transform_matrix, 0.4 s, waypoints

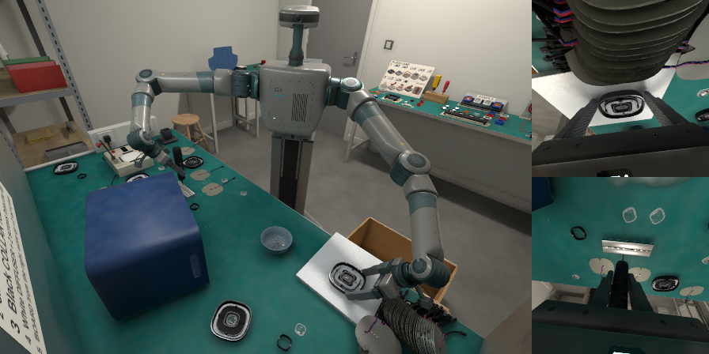R 334 -476 126, -45 30 -84, -56 -83 0, 34. L 668 352 34, -27 -51 -82, 88 -47 0, 109. Base. Camera 1246 155 825, -80 -18 -57, -24 97 2
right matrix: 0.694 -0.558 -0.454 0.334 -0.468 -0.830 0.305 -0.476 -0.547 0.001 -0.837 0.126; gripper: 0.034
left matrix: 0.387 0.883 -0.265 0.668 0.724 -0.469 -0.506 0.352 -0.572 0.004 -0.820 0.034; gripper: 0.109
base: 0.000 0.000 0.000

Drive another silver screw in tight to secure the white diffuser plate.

right matrix: 0.690 -0.558 -0.461 0.333 -0.463 -0.830 0.312 -0.477 -0.556 -0.002 -0.831 0.103; gripper: 0.024
left matrix: 0.387 0.883 -0.265 0.668 0.722 -0.469 -0.509 0.352 -0.574 0.005 -0.819 0.034; gripper: 0.099
